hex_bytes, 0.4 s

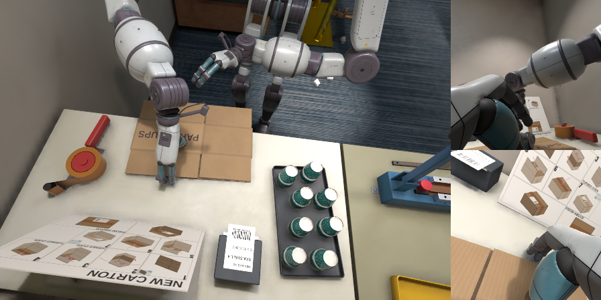R -141 753 337, 4 100 9, -29 9 -95, 119, tips 21 -14 152, 30 130 153, 6 126 155. L -80 683 632, -73 44 -53, 2 78 62, 11, tips 22 -43 152, 30 -73 154, 6 -75 154. Base. Camera 784, 3 89 45, 100 -3 0

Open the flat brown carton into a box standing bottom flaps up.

8BB7998A57B27FB8000008008008008008008007FF8307FE7FEA189BE8BA81B93AD95800800800800800800800800800800800800
